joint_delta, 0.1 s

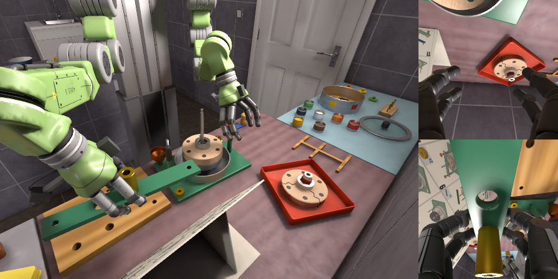R joints 30 20 68 18 86 -151 -133, 554 -363 244, 4 39 -92, -99 10 0, 26, tips 18 -23 146, 18 20 145, -18 27 146, -18 -26 146. L joints -31 -16 56 86 118 125 76, 514 25 217, 50 6 -87, -11 99 1, 91, tips 18 57 147, 18 -49 147, -18 -50 147, -18 48 147. Torso joints 820. Base. Camera 868 -422 590, -61 52 -59, 64 77 1

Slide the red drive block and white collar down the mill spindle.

R501501509492507494505485t500510497i500484494m500470487r500530486 L539578432452518431583490t500491500i500503500m500504500r500497500 B500500500
